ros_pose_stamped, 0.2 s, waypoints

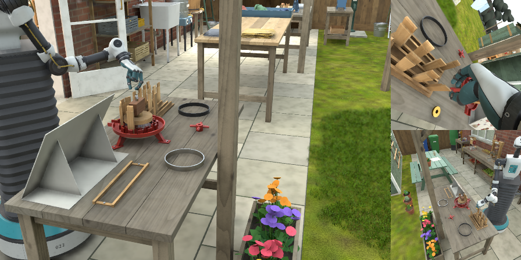R 477 -319 917, -26 -22 -94, 64 -77 0, 19, tips 15 30 125, 24 64 126, 6 64 125, -10 40 66, -21 39 59. Base. Camera -299 -2093 1509, 50 77 -40, 84 -55 -1
pose: {position: {x: 0.4771, y: -0.3192, z: 0.9166}, orientation: {x: 0.925, y: 0.338, z: -0.163, w: 0.059}}
gripper: {position: 0.0190}
thumb: {thumb_x: 0.0147, thumb_y: 0.0298, thumb_z: 0.1246}
index: {index_x: 0.0238, index_y: 0.0637, index_z: 0.1256}
middle: {middle_x: 0.0060, middle_y: 0.0640, middle_z: 0.1255}
ring: {ring_x: -0.0101, ring_y: 0.0404, ring_z: 0.0659}
little: {little_x: -0.0215, little_y: 0.0393, little_z: 0.0591}
base: {forward: 0.0000, left: 0.0000, turn_left: 0.000}

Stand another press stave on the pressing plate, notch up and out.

pose: {position: {x: 0.4778, y: -0.3192, z: 0.9099}, orientation: {x: 0.925, y: 0.338, z: -0.163, w: 0.059}}
gripper: {position: 0.0194}
thumb: {thumb_x: 0.0147, thumb_y: 0.0299, thumb_z: 0.1246}
index: {index_x: 0.0238, index_y: 0.0636, index_z: 0.1257}
middle: {middle_x: 0.0059, middle_y: 0.0645, middle_z: 0.1255}
ring: {ring_x: -0.0103, ring_y: 0.0402, ring_z: 0.0655}
little: {little_x: -0.0207, little_y: 0.0385, little_z: 0.0584}
